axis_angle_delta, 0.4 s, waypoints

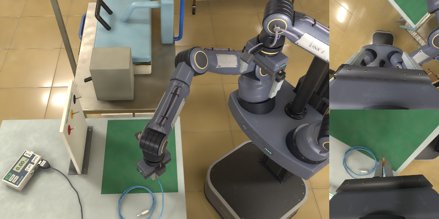R 629 -78 930, 0 -1 -100, -100 -8 0, 5. L 309 -2 1294, 0 0 -100, 0 -100 0, 110. Camera 907 385 2017, -35 -50 -79, -82 57 0

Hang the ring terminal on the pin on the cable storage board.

right position: 1.8 -7.0 5.3; rotation: -0.51 -0.60 0.62 22.9; gripper: 0.0
left position: 0.0 0.0 0.0; rotation: -0.13 -0.99 0.03 0.1
